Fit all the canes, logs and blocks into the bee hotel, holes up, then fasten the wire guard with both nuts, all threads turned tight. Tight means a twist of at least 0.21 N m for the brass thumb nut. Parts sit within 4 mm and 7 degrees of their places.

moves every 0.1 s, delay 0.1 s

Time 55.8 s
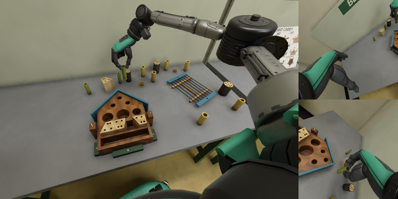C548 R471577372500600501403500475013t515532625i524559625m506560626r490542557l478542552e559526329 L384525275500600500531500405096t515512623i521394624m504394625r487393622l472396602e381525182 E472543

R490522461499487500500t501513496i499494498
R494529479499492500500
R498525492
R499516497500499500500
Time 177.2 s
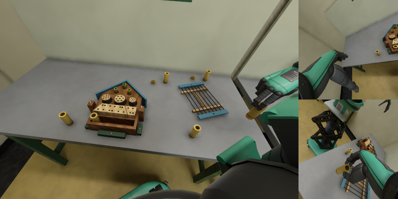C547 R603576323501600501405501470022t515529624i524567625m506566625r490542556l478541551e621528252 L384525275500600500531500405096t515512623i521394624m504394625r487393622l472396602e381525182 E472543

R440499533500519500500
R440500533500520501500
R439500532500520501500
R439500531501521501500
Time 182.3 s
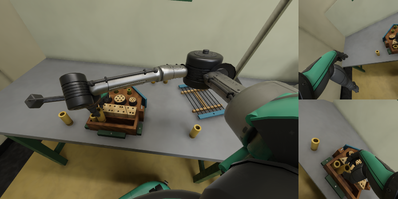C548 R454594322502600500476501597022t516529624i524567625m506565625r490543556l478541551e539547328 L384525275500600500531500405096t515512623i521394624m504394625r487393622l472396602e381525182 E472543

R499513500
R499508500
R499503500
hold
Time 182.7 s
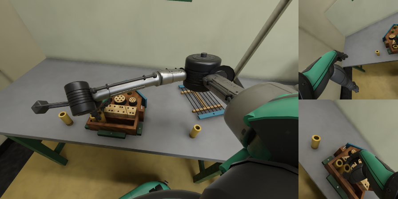C548 R454599322502600500476501597022t516529624i524567625m506565625r490543556l478541551e539549328 L384525275500600500531500405096t515512623i521394624m504394625r487393622l472396602e381525182 E472543

hold
R500501500
R501503500
R501504500
hold
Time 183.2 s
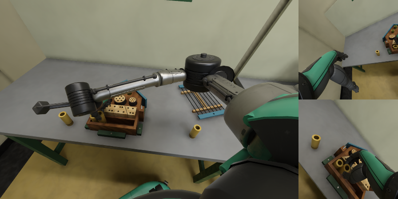C548 R454600322502600500476501597022t516529624i524567625m506565625r490543556l478541551e539549327 L384525275500600500531500405096t515512623i521394624m504394625r487393622l472396602e381525182 E472543

hold
hold
Rt500506499i499497500m500497499
Rt500501500i500499500m500499500
Rt500499500i500501500m500501500
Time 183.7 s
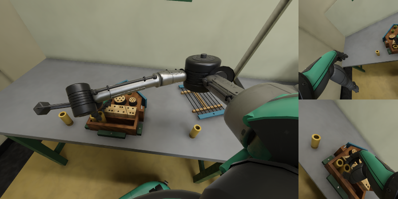C548 R454600322502600500476501597023t516529624i524568625m506565625r490543556l478541551e540549327 L384525275500600500531500405096t515512623i521394624m504394625r487393622l472396602e381525182 E472543

Rt500499500i500502500m500502500
Rt500498500i500503500m500503500
hold
Rt500498500i500501500r500499501l500499501
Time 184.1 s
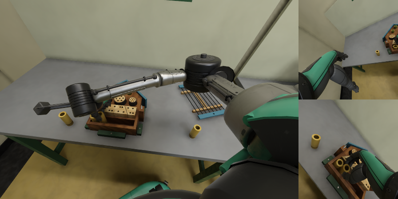C548 R454600322502600500476501597027t516527624i524570625m506568625r490543556l478541551e540549327 L384525275500600500531500405096t515512623i521394624m504394625r487393622l472396602e381525182 E472543

Rt500498500i500499500m500501500r500499502l501498503
R500495500i500499500m500501500r500498506l501498505
R501488500t499498500m500501500r500499504
R508479507t499494500i500505500m500506500
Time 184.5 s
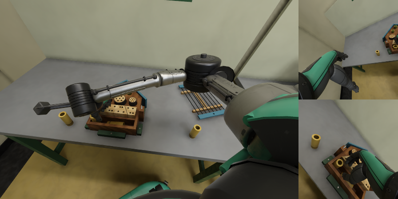C548 R454599322502600500476501597030t516524624i524570625m506569625r490541559l478540554e540549327 L384525275500600500531500405096t515512623i521394624m504394625r487393622l472396602e381525182 E472543

R519473520t500493500i500506500m500506500r500498503l500500502
R532476534t500495500r500498503e541483505
R542486544r500499503e553485501
R547495549l501500502e558490496
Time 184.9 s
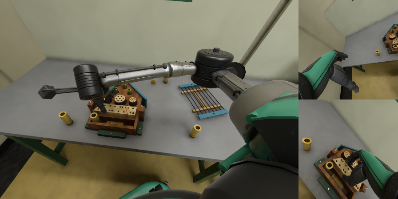C548 R461590329502600500476500597042t515518624i524575625m506575625r490539563l478539557e549544329 L384525275500600500531500405096t515512623i521394624m504394625r487393622l472396602e381525182 E472543

R547498550r500501502e556493491
R547499550e552494487
R547499550500500501500l500500501e548494484
R547500550e543494483
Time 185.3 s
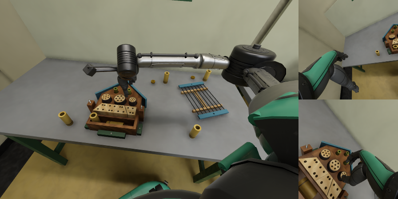C548 R480589349502600499476501597043t515518624i524576625m506576625r490540565l479539559e571541326 L384525275500600500531500405096t515512623i521394624m504394625r487393622l472396602e381525182 E472543

R547500549e535493484
R547499550
R547500550
R547500550501500501500
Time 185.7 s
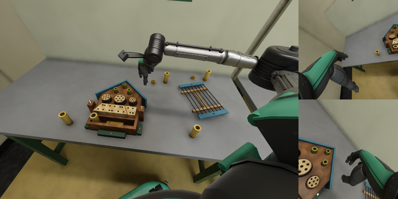C548 R499589370501600499475501597043t515518624i524576625m506576625r490540566l478539559e586538319 L384525275500600500531500405096t515512623i521394624m504394625r487393622l472396602e381525182 E472543

R547500549
R547500549
R546502548
R540508542e500498500
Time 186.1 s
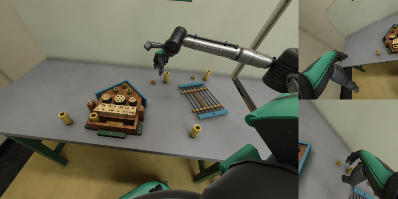C548 R518589390500600499475501597043t515518624i524576625m506576625r490540566l478539559e592537315 L384525275500600500531500405096t515512623i521394624m504394625r487393622l472396602e381525182 E472543

R530516532
R519518520
R508516509
R502510502
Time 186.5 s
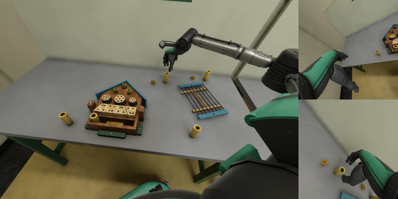C548 R531595404500600499475501597043t515518624i524576625m506576625r490540566l478539559e591538316 L384525275500600500531500405096t515512623i521394624m504394625r487393622l472396602e381525182 E472543

R500505500
R500502500
hold
hold
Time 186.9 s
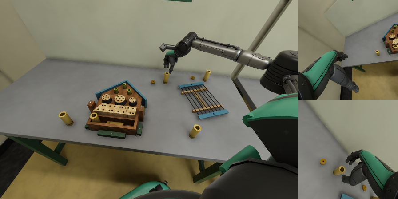C547 R532597405500600500475500597043t515518624i524576625m506576625r490540566l478539559e591539316 L384525275500600500531500405096t515512623i521394624m504394625r487393622l472396602e381525182 E472543

hold
R498506499t500502500i500499500m500499500
R497512498500501501500t500507500i500496500m500497500r500500499l501500499
R498516499t500504500r500500501l501500500
R499516500t500504500r500501500
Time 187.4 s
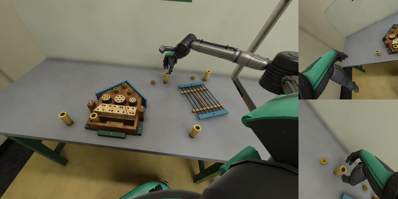C547 R531600405500600500476500597040t515520624i524575625m506575625r490540566l479539559e591540316 L384525275500600500531500405096t515512623i521394624m504394625r487393622l472396602e381525182 E472543

R499514500t500501500i500498500m500499500r500500501
R500510499t500502500
Rt500507498i499496499m500496499r500500498l500500499
Rt499500500i500499500m500500501r500501500l499500500
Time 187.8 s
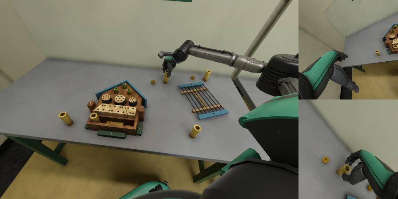C548 R530606405500600500476500597034t515523624i524571625m506572625r490540566l479539559e590541316 L384525275500600500531500405096t515512623i521394624m504394625r487393622l472396602e381525182 E472543

R500500500t500504500i500497500m500498500r500500499l500500499
R500500500t500498501i500500501m500499501r500500501l500500501
Rt500503500i500496500m500495500
Rm500495500
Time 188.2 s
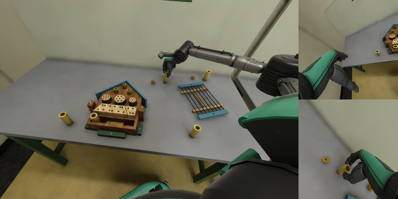C547 R531606405500600500476500597028t515526624i524569626m506570625r490540566l478539559e590541316 L384525275500600500531500405096t515512623i521394624m504394625r487393622l472396602e381525182 E472543

Rt500503499m500499499
Rt501508498i500496499m500498499r500500498l501500498
Rt501514497i499494499m500495498r500500497
Rt501513497i499494498l501500497
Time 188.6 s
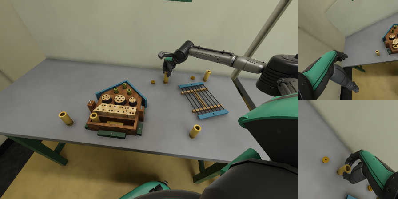C547 R531606405500600500476500597024t515528624i524566625m506568625r490540565l479539559e590541316 L384525275500600500531500405096t515512623i521394624m504394625r487393622l472396602e381525182 E472543

Rt501508499i499495499m500496499r500500497l501500497
Rr500500497
Rr500500497l500500498
Rt501507498i499496499r500500497l500500498
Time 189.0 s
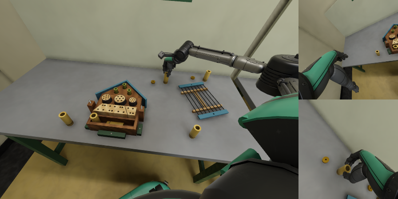C547 R531606405500600500476500597023t515529624i524566625m506568625r490540561l479539556e590541316 L384525275500600500531500405096t515512623i521394624m504394625r487393622l472396602e381525182 E472543

Rt501506498m500497499l500500498
Rt500505499i500497499m500498499r500501498l500501498
hold
Rl500501499
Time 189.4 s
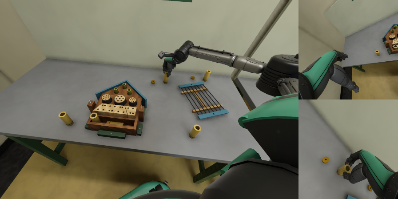C548 R531606405500600500476500597024t515528624i524566625m506568625r490540559l479540553e590541316 L384525275500600500531500405096t515512623i521394624m504394625r487393622l472396602e381525182 E472543

R500496500t501507498i499497499r499501499l500501499
R500489500i499496499m500497499
R500475500r500501499
R500459500t501508498i499495499m500496499r500501499
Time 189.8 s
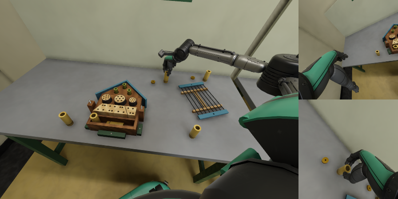C548 R531603405500600500476500597023t515528624i524566625m506568625r490541558l478541552e590541316 L384525275500600500531500405096t515512623i521394624m504394625r487393622l472396602e381525182 E472543

R497446497t501509498m500495499
R493440491r500501499l500501499
R483449479t501510498i499494499
R470467463t501511498e504489498
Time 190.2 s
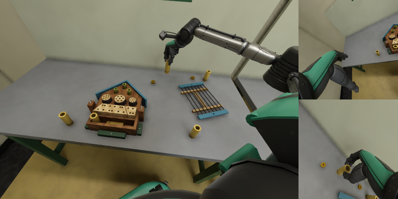C547 R529582403499600500476500597023t515529624i524566625m506567625r490543557l478542551e592537316 L384525275500600500531500405096t515512623i521394624m504394625r487393622l472396602e381525182 E472543

R460485452t501512497m500495498
R457495448t501511497
R456499447t501508498i499495499m500496499
R456501446t501506499i500496499m500497500
